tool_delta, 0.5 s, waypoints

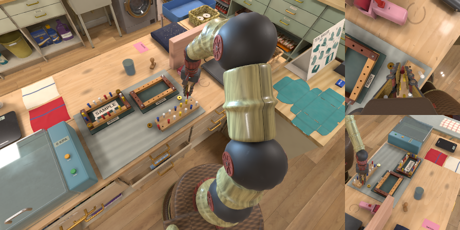R 92 745 591, 0 100 1, 93 0 -37, 11. Camera 839, 0 86 51, 100 0 0

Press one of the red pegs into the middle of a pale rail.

R455366483500499500490
